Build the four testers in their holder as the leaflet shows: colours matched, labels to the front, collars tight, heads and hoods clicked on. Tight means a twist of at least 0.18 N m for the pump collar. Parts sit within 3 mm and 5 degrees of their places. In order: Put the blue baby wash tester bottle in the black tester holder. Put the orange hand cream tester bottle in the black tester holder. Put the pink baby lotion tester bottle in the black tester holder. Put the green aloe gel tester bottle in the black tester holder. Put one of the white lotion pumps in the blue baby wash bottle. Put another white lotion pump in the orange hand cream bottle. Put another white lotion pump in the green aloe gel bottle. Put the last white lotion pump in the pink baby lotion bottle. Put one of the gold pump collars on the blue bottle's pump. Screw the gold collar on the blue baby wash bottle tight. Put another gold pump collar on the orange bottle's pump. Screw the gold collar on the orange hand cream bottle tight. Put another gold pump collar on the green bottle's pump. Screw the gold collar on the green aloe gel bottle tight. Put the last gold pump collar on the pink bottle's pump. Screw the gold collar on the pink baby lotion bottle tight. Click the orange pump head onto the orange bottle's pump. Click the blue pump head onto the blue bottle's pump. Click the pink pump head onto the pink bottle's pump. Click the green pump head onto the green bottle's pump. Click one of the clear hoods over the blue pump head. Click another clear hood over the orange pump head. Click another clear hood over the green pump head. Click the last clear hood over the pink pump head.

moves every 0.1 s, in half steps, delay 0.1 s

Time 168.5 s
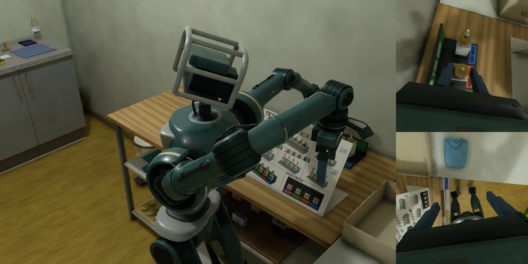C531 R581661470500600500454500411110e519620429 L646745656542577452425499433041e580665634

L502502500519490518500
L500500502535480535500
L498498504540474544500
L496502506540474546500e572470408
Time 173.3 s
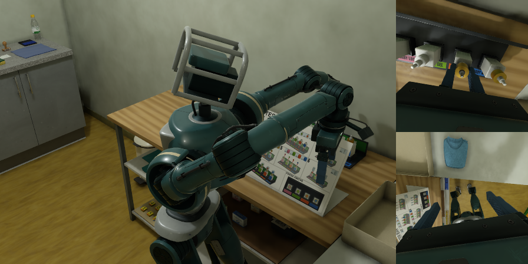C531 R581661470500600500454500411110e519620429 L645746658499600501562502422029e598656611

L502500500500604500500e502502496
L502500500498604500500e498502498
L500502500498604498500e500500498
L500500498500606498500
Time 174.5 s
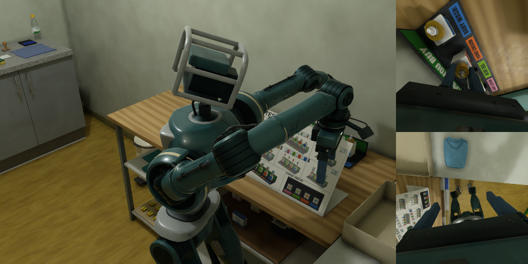C531 R581661470500600500454500411110e519620429 L646746658499600501400499506029e598656611

hold
hold
L500502500502494500500
L500500500500470500500
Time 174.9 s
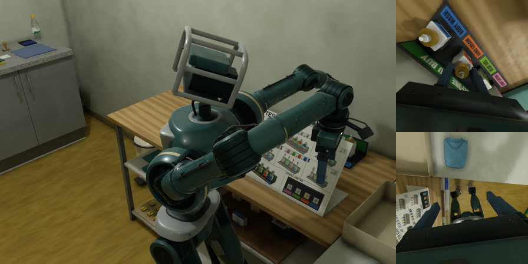C531 R581661470500600500454500411110e519620429 L646746658500600501402500518041e597655612

L500500500500440500500
L500500502500416502500
L500500500500402502500
L500500500500398500500e505502492
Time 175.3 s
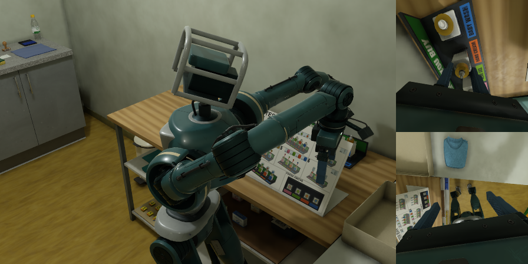C531 R581661470500600500454500411110e519620429 L645747658499600501405500469041e598656610

L500500500500396500500e498498498
L500500500500396500500e498498500
L500500500500396500500e500500502
L500500500500396500500e498498502
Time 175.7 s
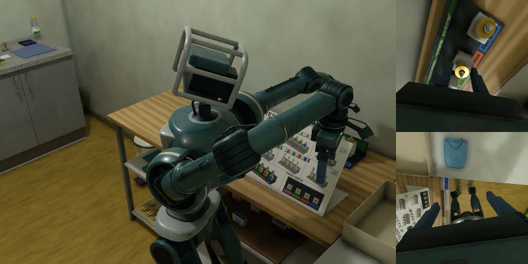C531 R581661470500600500454500411110e519620429 L646746658500600501454501411041e599657609

L500500500500394502500e498502502
L500500500500396502500e498502502
L500500500500396500500
L500500500500396500500e498500504
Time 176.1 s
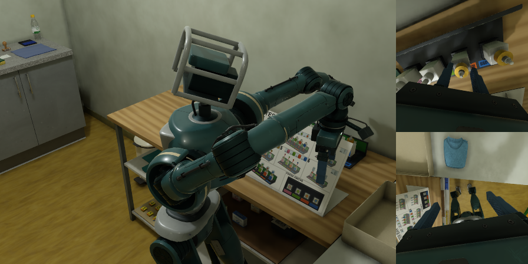C531 R581661470500600500454500411110e519620429 L646746658499600501531502405041e599657609

L500500500500396500500
L500500502500396500500e498500502
L500500500500398500500e498498504
L500500500500396500500e498498502
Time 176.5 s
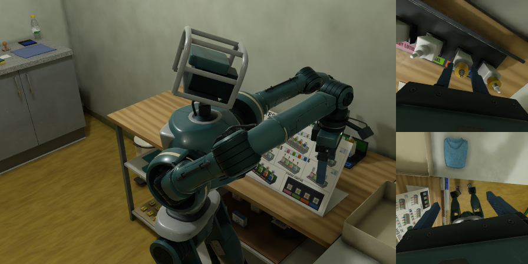C531 R581661470500600500454500411110e519620429 L646746658499600501589502455041e599657609

L500500500500396500500e500500500
L502500500500396500500e500502502
L502500500500396500500e498500504
L500500500500394500500
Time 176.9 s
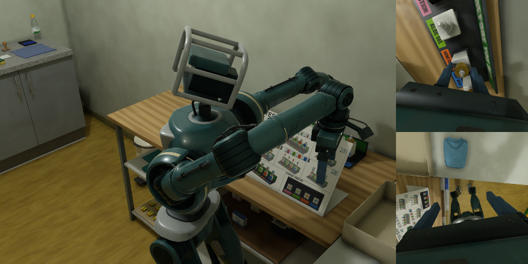C531 R581662470500600500454500411110e519620429 L646746658499600501595501531041e599657610

L500500500500398500500e502500496
L500500500500410500500e498498502
L500500500500426500500
L500500500500458500500
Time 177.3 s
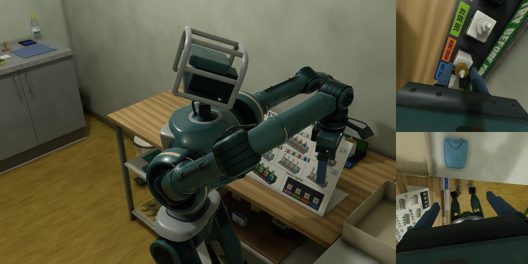C531 R581662470500600500454500411110e519620429 L646746658499600501557500582041e599657610

L500500500500486500500
L500500500500498500500
hold
L500500500500500500460
hold
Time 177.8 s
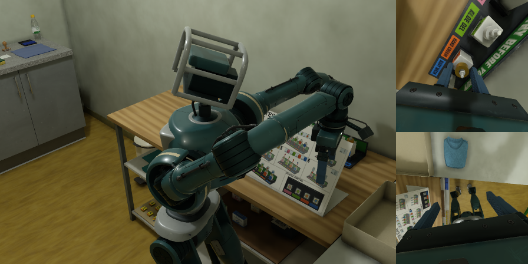C531 R581661470500600500454500411110e519620429 L646746658499600501540500592041e599657609

hold
hold
hold
hold
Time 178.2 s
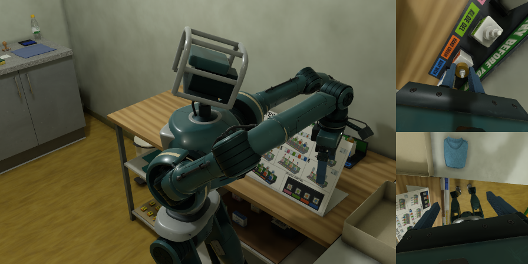C531 R581661470500600500454500411110e519620429 L646746658500600501540500592029e599657609

L500500500500506500500
L500500500500530500500e493494507
L500502500500560500500
L500502500500584500500e497500506
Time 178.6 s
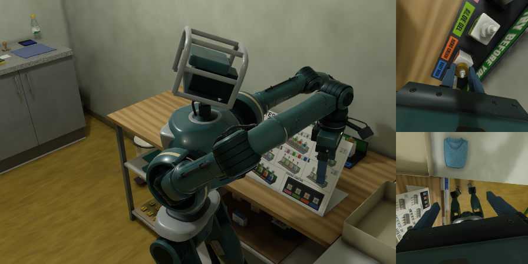C531 R581661470500600500454500411110e519620429 L646746658499600501554500584028e599657610

L500500500500598500500e500500498
L500502500500604500500
L500502500500604500500e500502500
L500502500500604500500
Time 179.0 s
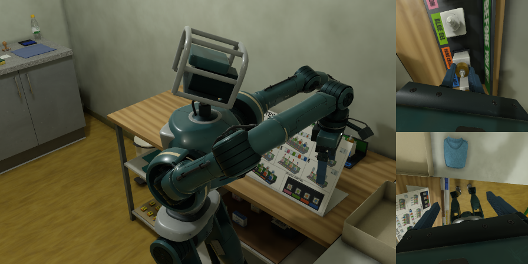C531 R581661470500600500454500411110e519620429 L646747658499600501597501526028e598657611

L502502500500604500500e500502500
L502502500498604500500e500504496
L502502500500604500500
L502502500500606498500e502500498
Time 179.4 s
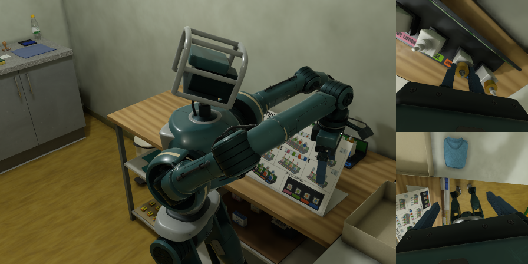C531 R581661470500600500454500411110e519620429 L645747658499600501591502459028e598657611

L500502500498606498500
L502502500500604498500e500498498
L502502500500604498500e502500496
L502502498500606500500
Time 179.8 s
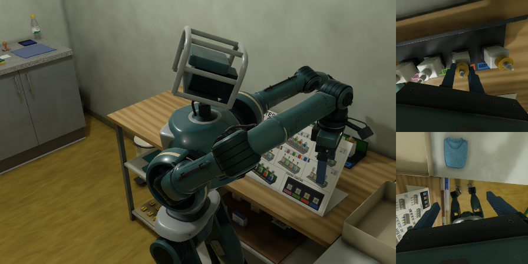C531 R580661470500600500454500411110e519620429 L645747658499600501525501403028e598657611

L502502498500604500500e500500502
L502502500498604498500e500500498
L500502498498604498500
L500502498500604500500e500498500
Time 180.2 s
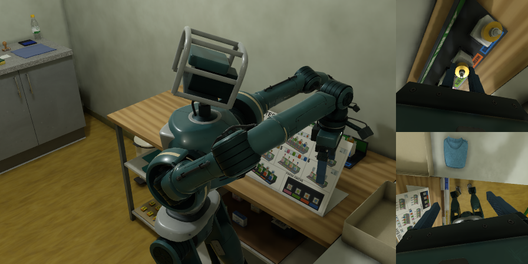C531 R580661470500600500454500411110e519620429 L645747658499600501458501409028e598657610

L500502498500606500500e502500498
L500502500498606500500e500502496
L500502500498602500500
L500502500498592500500e498502500
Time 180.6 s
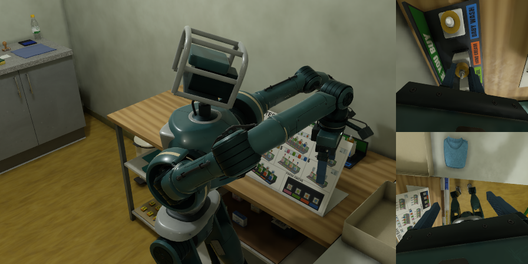C531 R581661470500600500454500411110e519620429 L645747658499600501403500475028e598656610

L500500500498574500512
L500500498500544500500
hold
L500500500
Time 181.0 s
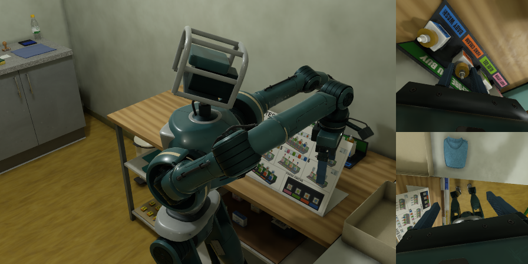C531 R581661470500600500454500411110e519620429 L646747657499600501402499520040e598656611

L500500502500494500500
L500502502500468500500
L500500500500438500500
L500500500500416500500e502502496
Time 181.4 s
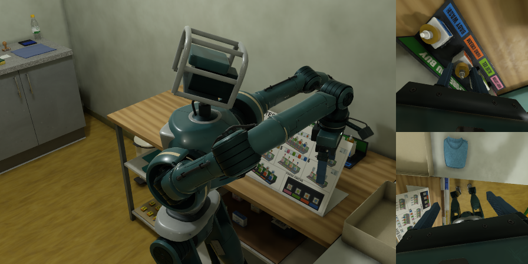C531 R581661470500600500454500411110e519620429 L646747658500600501400500504040e598657610

L500500498500402500500
L500500500500396500500e500500500
L500500500500396502500e498500502
L500500502500394500500e499502506
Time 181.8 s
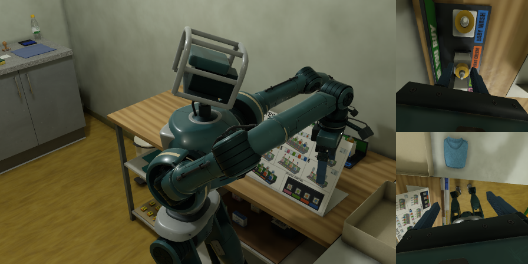C531 R581661470500600500454500411110e519620429 L646747657500600501423501436040e599657609

L500500500500394500500e500500502
L500500498500394500500e500500500
L500500498500394500500e502502502
L500500500500396500500e500500500
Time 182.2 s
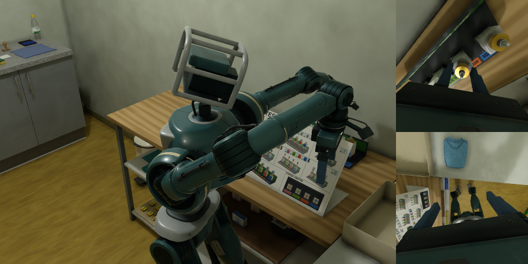C531 R581662470500600500454500411110e519620429 L646747657499600501492501400040e599657610

L500500500500396500500e502502502
L500500500500394500500e500500502
L500500500500394500500e499502506
L500500500498396500500
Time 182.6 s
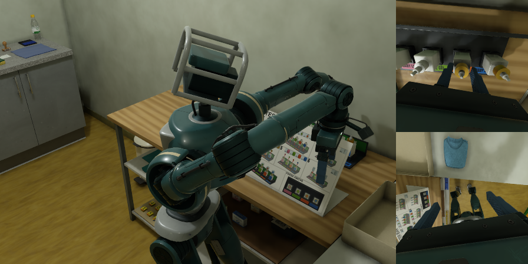C531 R581661470500600500454500411110e519620429 L646747657499600501565502424040e599657610

L500500502500396500500e500502502
L502498500500396500500e499500506
L500498500500394500500e500500504
L500500502500396500500e500500500
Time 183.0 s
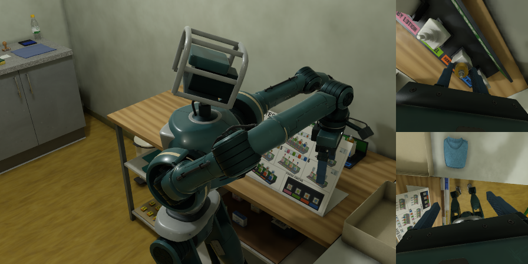C531 R581661470500600500454500411110e519620429 L646747657499600500600501493040e599657610

L500500500500394500500e502500500
L500500500500394500500e500498498
L500500500500398502500e498500498
L500500500500408500500
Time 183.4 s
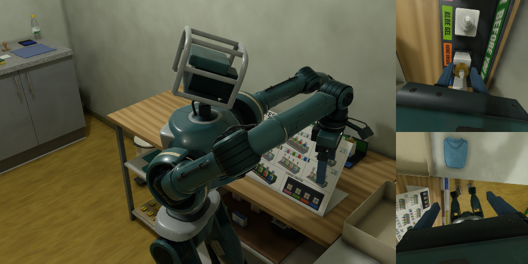C531 R581661470500600500454500411110e519620429 L646747658499600500575500567040e599657610

L500502500500426500500e500500500
L500500500500458500500
L500500500500484500500
L500500500
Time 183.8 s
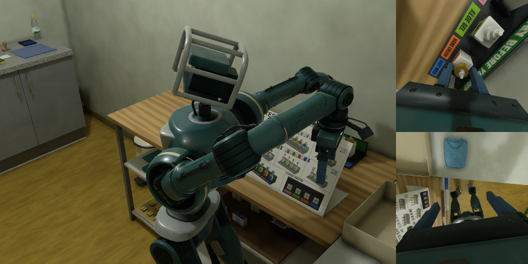C531 R581661470500600500454500411110e519620429 L646747658500600500538500592040e599657610

hold
L500500500500502500460
hold
hold
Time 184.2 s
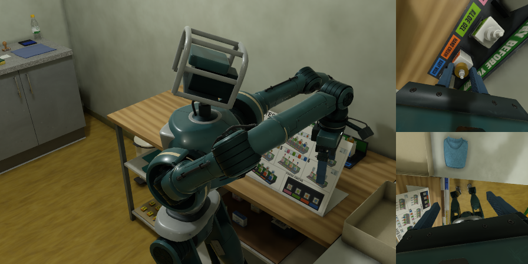C531 R581661470500600500454500411110e519620429 L646747658499600500538500592038e599657610

hold
L500500500500504500500
L500500500500530500500
L500500500500562500500
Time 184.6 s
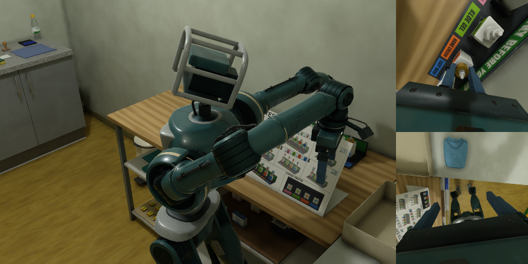C531 R581661470500600500454500411110e519620429 L646747658499600501542500591029e599657610

L500500500500584500500
L500500500500598500500e500500498
L500500500498604500500
L500500498500606500500e502502500
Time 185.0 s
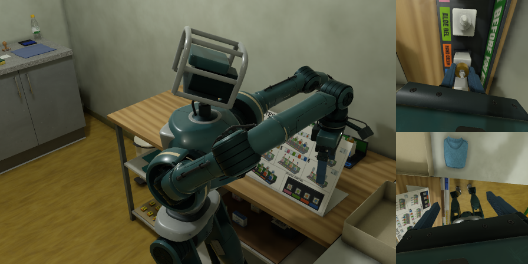C531 R581661470500600500454500411110e519620429 L646747658499600501584500555029e598657611

L500500498500604500500e502500496
L500500500500604500500e502502498
L500502500498604500500e498502500
L500502500498606500500
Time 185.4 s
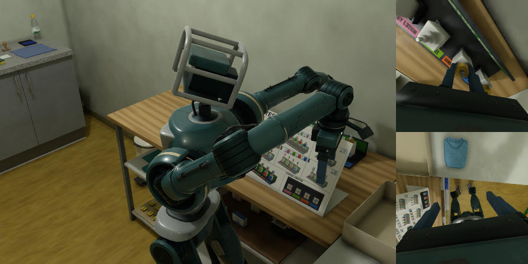C531 R581661470500600500454500411110e519620429 L646747658499600501595501469029e598657611

L500500500500604500500e500500500
L500500500500604498500e502498496
L500500498500606498500e504498494
L502500498500606500500
